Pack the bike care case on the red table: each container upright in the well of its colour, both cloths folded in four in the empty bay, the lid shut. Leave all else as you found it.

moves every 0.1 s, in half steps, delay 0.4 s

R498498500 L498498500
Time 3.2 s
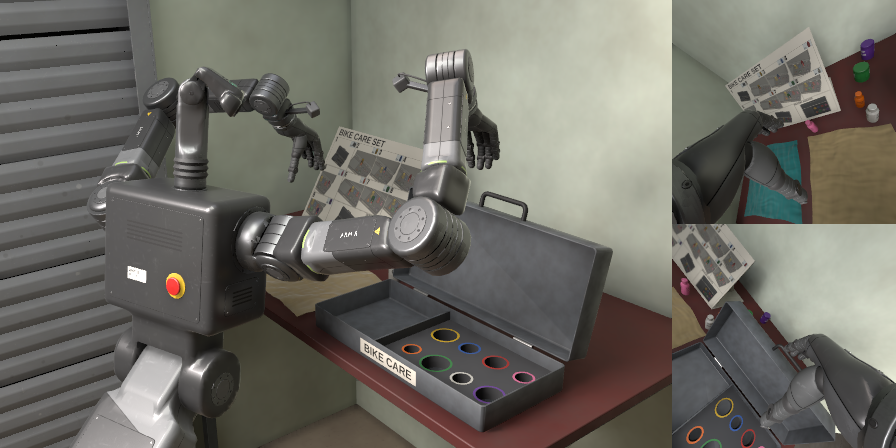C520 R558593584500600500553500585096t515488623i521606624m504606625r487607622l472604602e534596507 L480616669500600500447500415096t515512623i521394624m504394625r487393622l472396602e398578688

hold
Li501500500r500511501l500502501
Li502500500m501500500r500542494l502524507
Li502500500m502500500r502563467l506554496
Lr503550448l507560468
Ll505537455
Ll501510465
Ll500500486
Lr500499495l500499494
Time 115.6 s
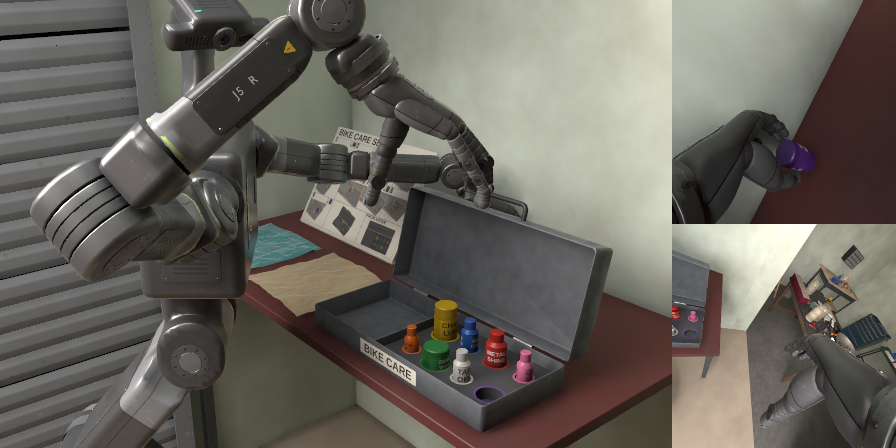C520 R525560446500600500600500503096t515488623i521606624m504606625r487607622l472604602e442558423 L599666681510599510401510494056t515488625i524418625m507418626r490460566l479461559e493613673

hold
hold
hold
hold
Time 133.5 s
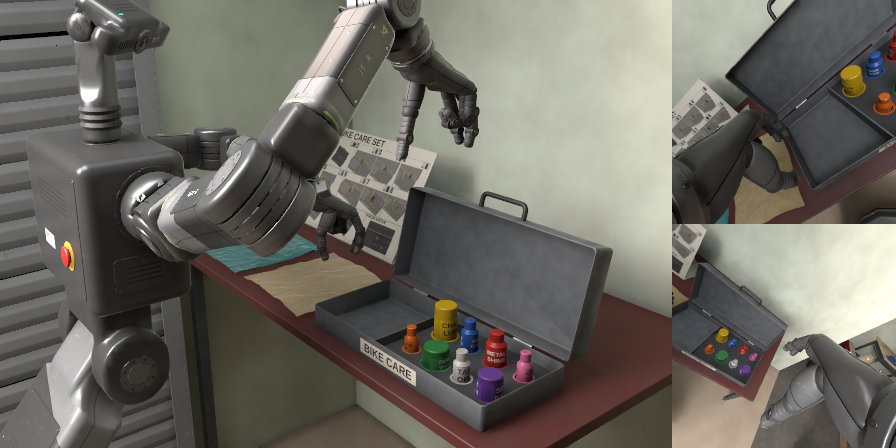C520 R535561504500600500580500560096t515488623i523606624m506606625r489541570l479537569e480558437 L500639600500600500415500447054t515488624i524419625m507419625r490460566l479461560e431597651

Rl500500498 L492502504492504500500e488528506
L490506506488506502500e480542510
Rl500500499 L488508512484508500500e470552512
L486508520482508500500e460562514
L482510530482506498500e452568512
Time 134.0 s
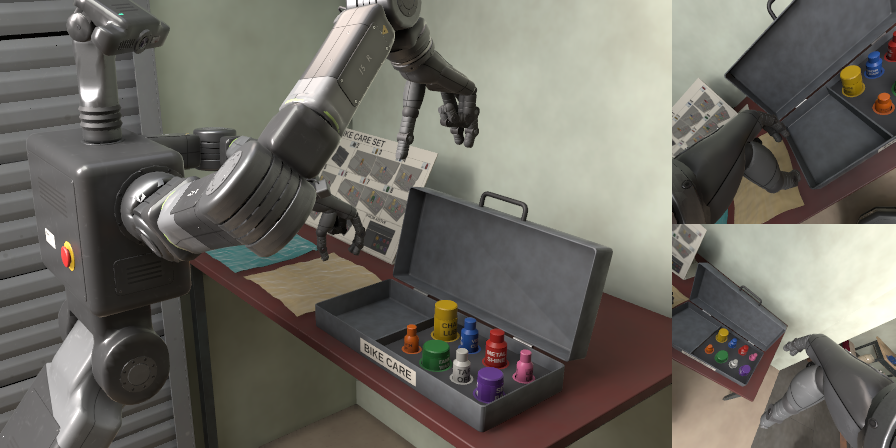C520 R535561504500600500580500560096t515488623i523606624m506606625r490541566l479539562e480558437 L500639600500600499415499447054t515488624i524419625m507419625r490460566l479461560e430598651

L478516542482506498500e440576512
L472518552484504496500e430578510
L464522566488502494500e420578506
L458528580492502494500e410574504
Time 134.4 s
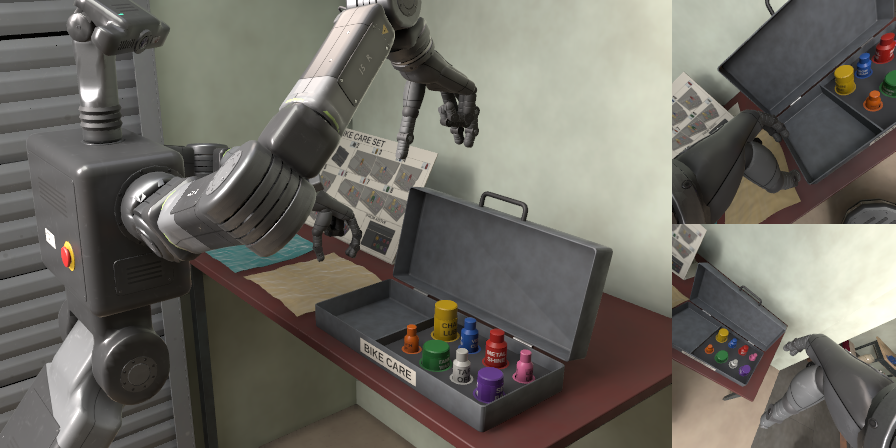C520 R535561504500600500580500560096t515488623i523606624m506606625r491541566l479539560e480558437 L498641602499599490413494452054t515488624i524419625m507419625r490460566l479461560e424608654

L450532590496500494500e402568500
L440534594500498494500e400558494
L432534598504496496500e398548492
L426534598510496498500e400538490
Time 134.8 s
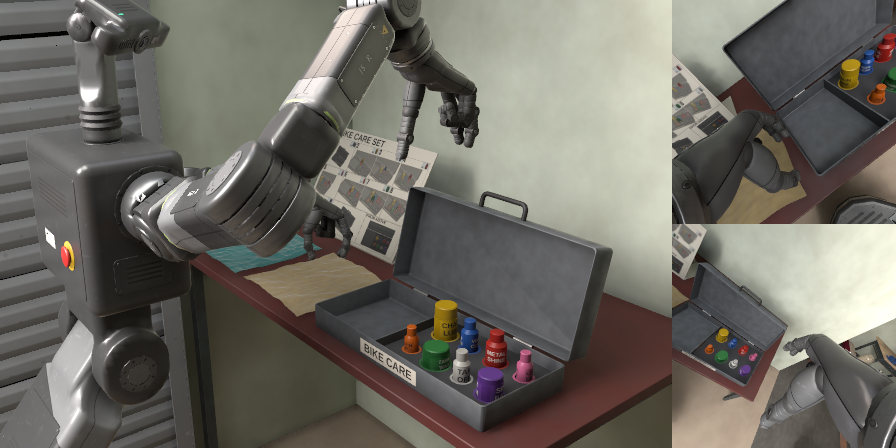C520 R535561504500600500580500560096t515488623i523606624m506606625r491541566l479539560e480558437 L493644610500597478411490456054t515488624i524419625m507419625r490460566l479461560e409625656

L420532594514496500500e402528488
L420528588516496504500e408518486
L424522580518496504500e418508488
L428518572518498506500e426502490
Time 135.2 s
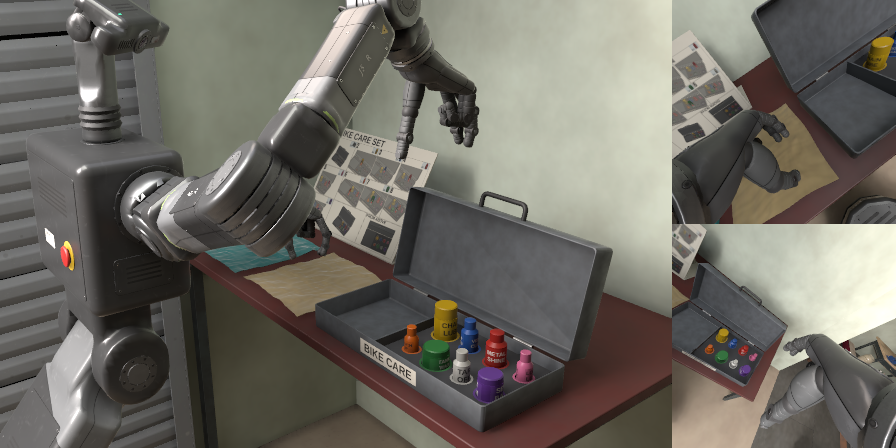C520 R535560504500600500580500561096t515488623i523606624m506606625r491541566l479539560e480558437 L480652632505597476411494455054t515488624i524419625m507419625r490460566l479461560e387638655

L436514560516500506500e438500492
L448506546514500506500e452498492
L462504534512500504500e466496494
L476502522508500504500e478496498
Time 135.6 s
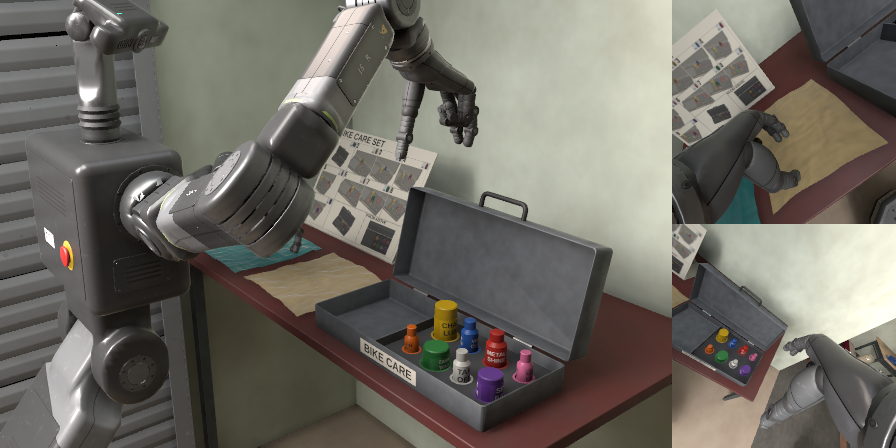C520 R535560504500600500580500560096t515488623i523606624m506606625r491541566l479539560e480558437 L463658651505599488412498452054t515488624i524419625m507419625r490460566l479461560e367642653

L488502512e490498498
Le498500500
L500500502500500500500
hold
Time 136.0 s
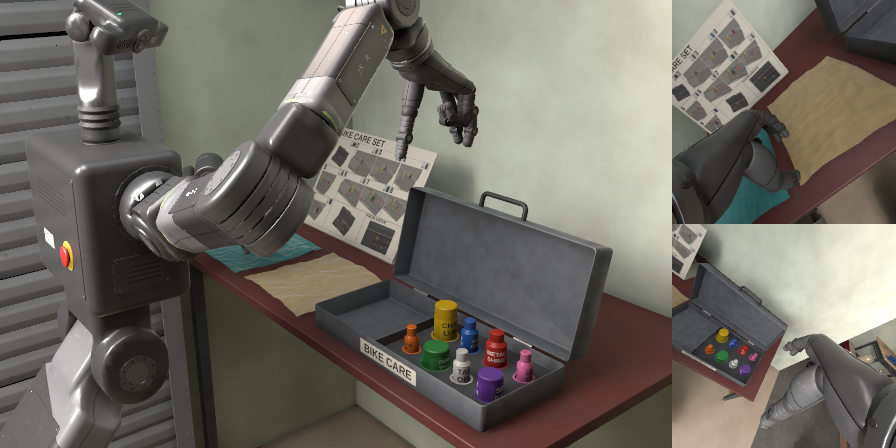C520 R534560504500600500580500560096t515488623i523606624m506606625r491541566l479539560e480558437 L451660662501600498412500452054t515488624i524419625m507419625r490460566l479461560e356641651

hold
R502520504t500505501i500491501m500494500 L500502502t500495500i500505500m500505500
R506542506t500511501i500486501m500489500
R508556508t500511501i501486500m500488500 L502504500t500495500i500505500m500505500
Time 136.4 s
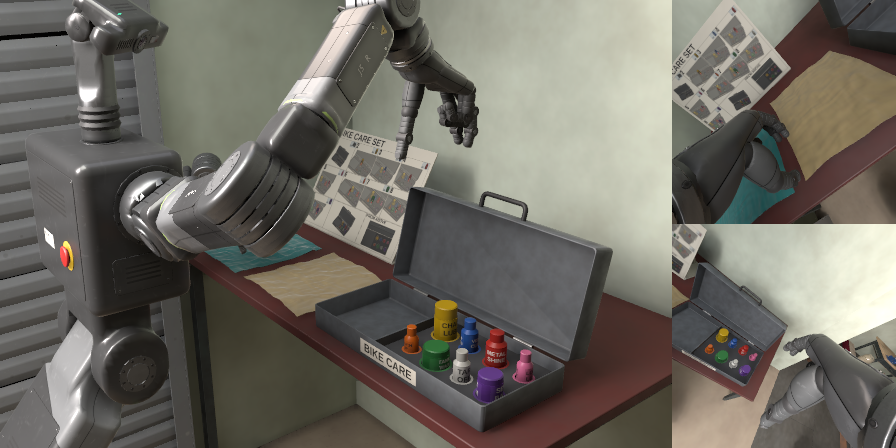C520 R535561504500600500580500560096t515488623i523606624m506606625r491541566l479539560e480558437 L449660663500600500412500452054t515488624i524419625m507419625r490460566l479461560e355641651

R508558508t500513500i501489500m500488500 L502504500t500496500i500504500m500505500
R508558508t500512500i500488500m500488500e530570502 L500506502t500496500
R508558510t500512500i500487500m500488500e510548496 L500504502t499500500i500501500m500501500
R506560512t500512500i500488500m501488500 L500504502t500495499i499503499m500503499r500500499l500500499
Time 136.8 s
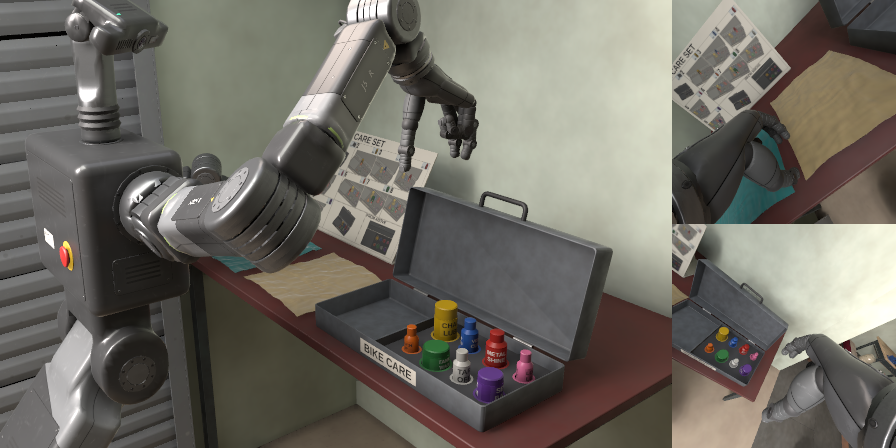C520 R535565504500600500580500560090t515493624i523596626m506600625r491541566l479539560e482562436 L449661663500600500412500452047t515484624i524423625m507422625r490460566l479461560e355641651

R506562510t500511500i500495500m501488500 L500504502t500501500i499500500m499500500r500500501l501500500
R506570510t500508500i500496500m500495500 L498506502t500495500i500503500m500503500r500500499l500500499
R510584512t500502500m500496500 L500506500t500501501i500499501m500500501r500500501l500500501
R512596516500498500500t500499500i500499500m500499500 L502508500m500499500
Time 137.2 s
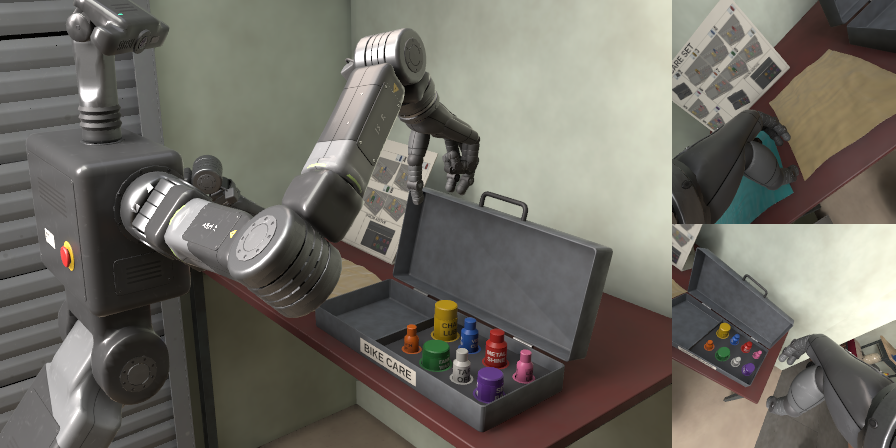C520 R537579506500600500580500561055t515510624i524578625m506583625r491541566l479539560e487575436 L450662663500600500412500452039t515481624i524427625m507427625r490460566l479461560e355641650

R512602518t500507499i499496499m500495499r500500499l500501499 L502508502i500499500
R512604520t500502500i499500500m500499500r499500500 L500508502
R512602524i500501500 L500508502
R510600532500498500500 L500508502
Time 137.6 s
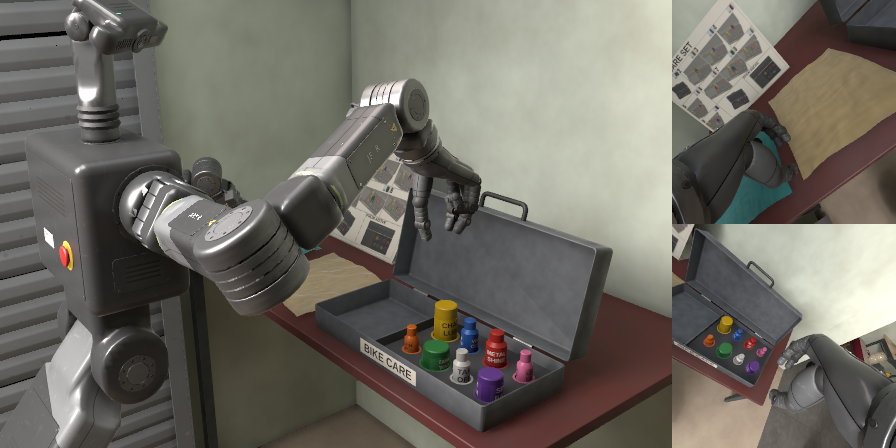C520 R539596508500600500579500561040t515519624i524573625m506574625r491541566l479539560e479572432 L449663663500600500412500452035t515478624i523428626m506429625r490460566l478461560e354642650

R504588548500496500500l500499500 L502508502
R492572566500494500500 L502508502
R476548582500494498500 L500508502
R460530592500494498500 L498508502
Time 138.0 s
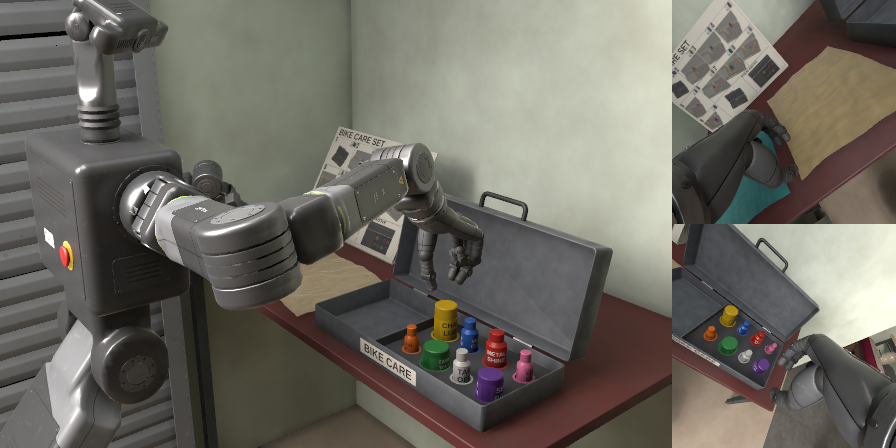C520 R541618512500600500579500561036t515521624i523572625m506572625r490540566l479540559e478571432 L450665663500600500412500452037t515479625i523428625m506427625r490460566l478461560e354642649

R452520594500492500500 L500508502
R450516596500492500500 L500506502
R450514594500494500500 L500506500
R448512594500494500500 L500506500
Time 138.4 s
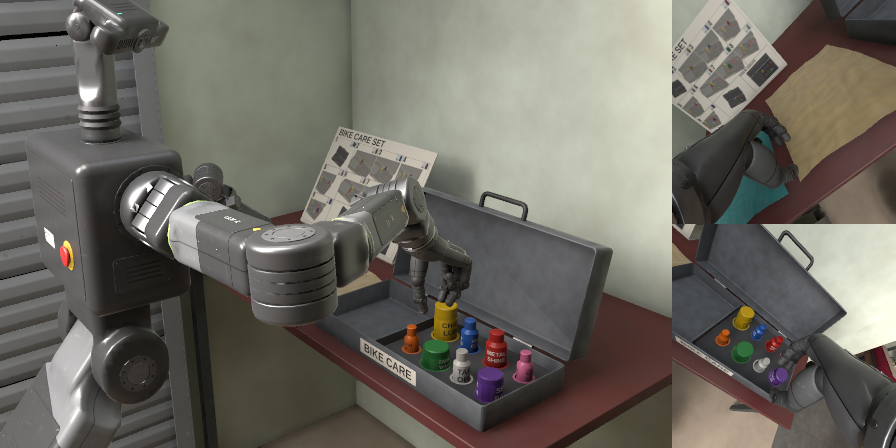C520 R538632527500600500576500565037t515521624i524573625m506573625r490540566l478539559e489579437 L450666663500600500412500452037t515479625i523428625m506427625r490460566l478461560e354642649

R446514594500492500500e558566590 L500508500
R444516592500492500500 L500508502
R444516590500494500500 L500508502
R444518588500494500500 L500506500
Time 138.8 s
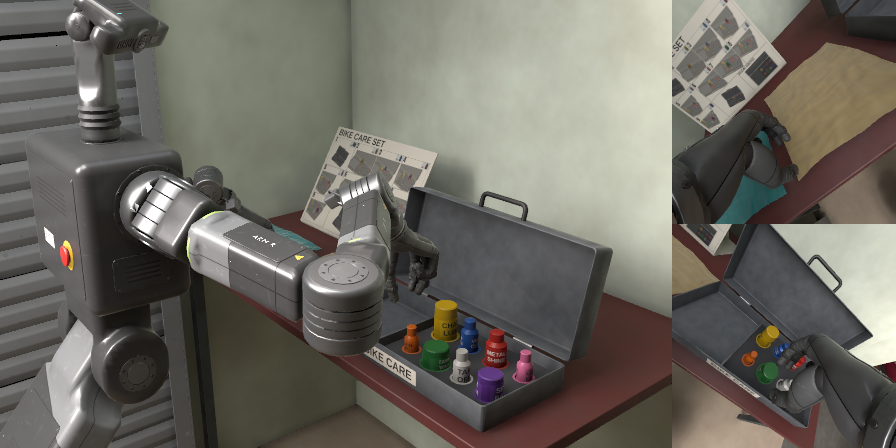C520 R529636544500600500573500568037t515521624i524573625m506573625r490540566l478539559e502595449 L450668663500600500412500452037t515479625i523428625m506427625r490460566l478461560e353643648

R444520586500494500500 L500506500
R442520586500494500500e520532608 L500506500
R440518588500494500500e514524608 L500508500
R440516586500494500500 L498508500
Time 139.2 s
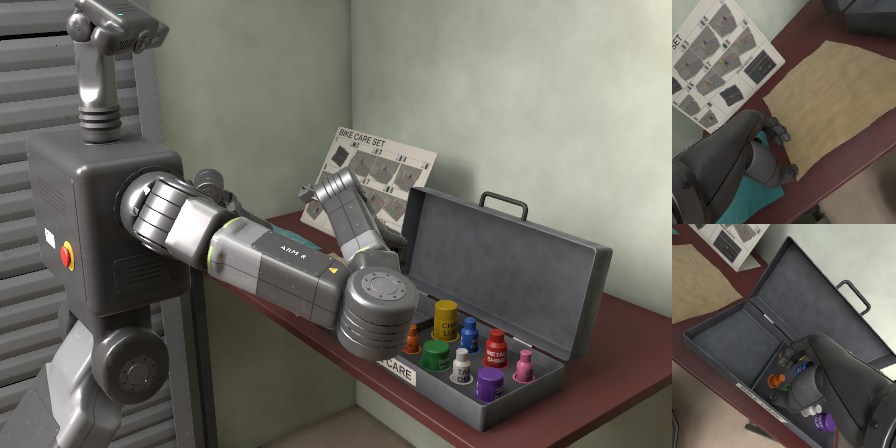C520 R517639564500600500570500572037t515521624i524573625m506573625r490540566l478539559e513609470 L450670663500600500412500452037t515480625i523428625m506427625r490460566l478461560e353644648

R440518586500494500500 L498506500
R442518584500494500500 L500506498
R440520584502494500500 L500506498
R442524582502494500500 L500506498
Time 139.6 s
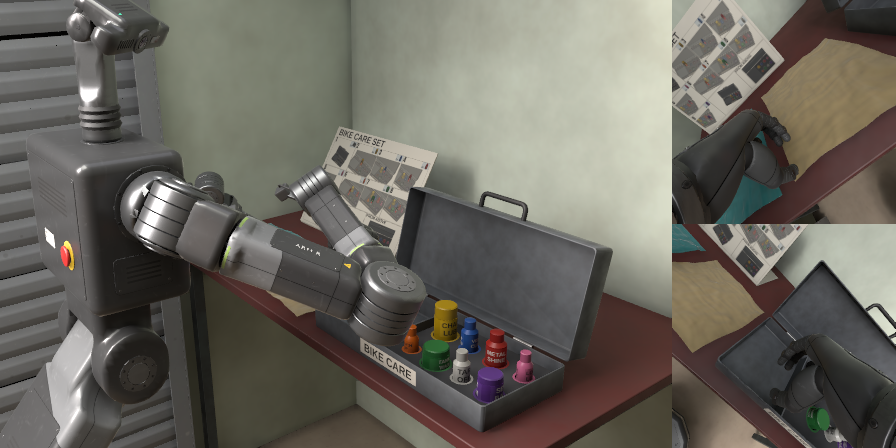C520 R503644585500600500566500575037t515521624i524573625m506573625r490540566l478539559e517617493 L450672663500600500412500452037t515479625i523428625m506427625r490460566l478461560e353644647

R442532582e470516588 L500504498
R450544572500496500500 L500504498
R462566554 L500506498
R476584534e464548516 L502506496
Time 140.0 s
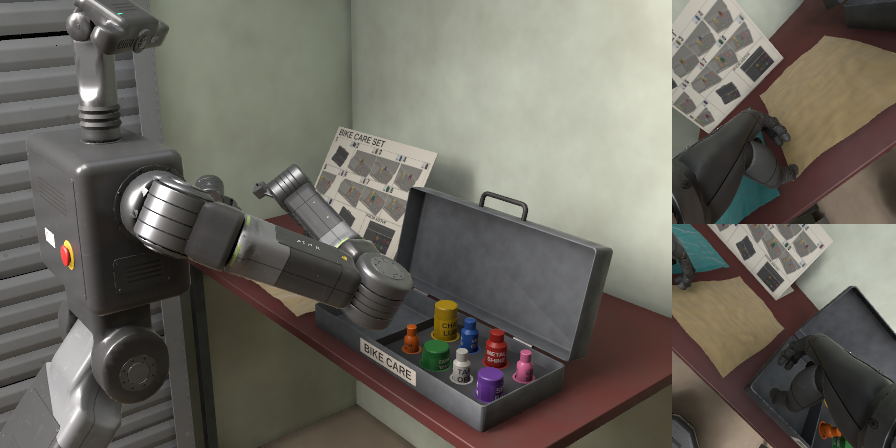C520 R490648603500600500563500578037t515521624i524573625m506573625r490540566l478539559e514623516 L450673663500600500412500452037t515480625i523428625m506427625r490460566l478461560e352644646

R488584518 L502504496
R496572506 L500502498
R500550502 L500502498
R500534500
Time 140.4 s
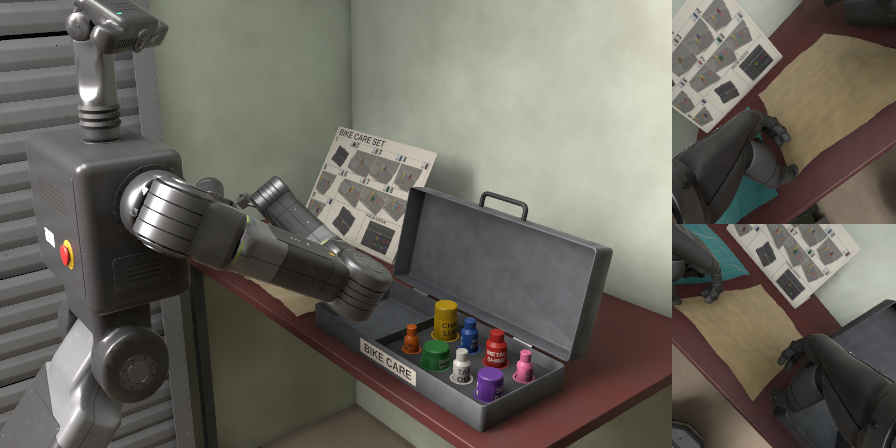C520 R480660617500600499561501579037t515521624i524573625m506573625r490540566l478539559e507627531 L450675664500600500412500452037t515480625i523428625m506427625r490460566l478461560e352645646

R500518498 L500500498
R500508498
hold
R500498498
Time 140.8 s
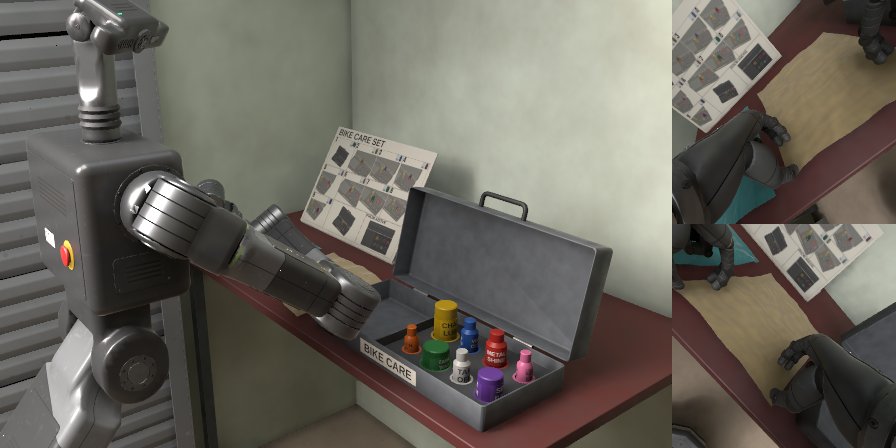C520 R479673619500600499561501579037t515521624i524573625m506573625r490540566l478539559e502635531 L450676663500600500412500452037t515480625i523428625m506427625r490460566l478461560e352645645

hold
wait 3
R502496496 L502498496
L502496494
hold
